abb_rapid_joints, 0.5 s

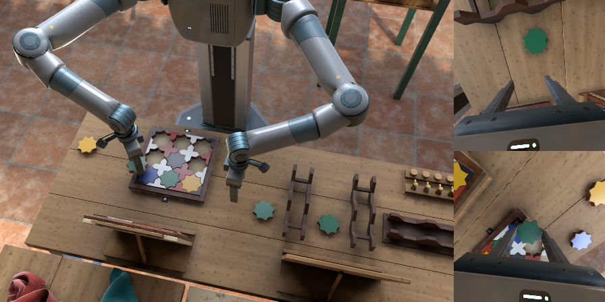R joints 91 35 -112 110 -97 70 -53, 555 -166 81, 1 0 -100, -78 -63 0, 69. L joints 83 41 -101 107 -100 77 -25, 571 202 76, 0 -1 -100, 100 -5 0, 84. Torso joints 734. Base. Camera 1257 333 1429, -51 -12 -85, -22 97 -1
T_ROB_R: MoveAbsJ [90.7,35.2,-111.6,109.5,-97.5,69.8,-53.5], vmax, fine, tool0;
T_ROB_R: g_MoveTo 68.7;
T_ROB_L: MoveAbsJ [82.7,40.6,-100.6,106.6,-100.0,76.5,-25.0], vmax, fine, tool0;
T_ROB_L: g_MoveTo 84.4;
Set_torso [733.7];
Set_base [0.0,0.0,0.0];

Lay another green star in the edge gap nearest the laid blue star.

T_ROB_R: MoveAbsJ [88.0,32.4,-110.9,118.8,-102.8,71.8,-24.9], vmax, fine, tool0;
T_ROB_R: g_MoveTo 58.5;
T_ROB_L: MoveAbsJ [81.3,48.0,-100.2,97.7,-98.3,74.1,-42.4], vmax, fine, tool0;
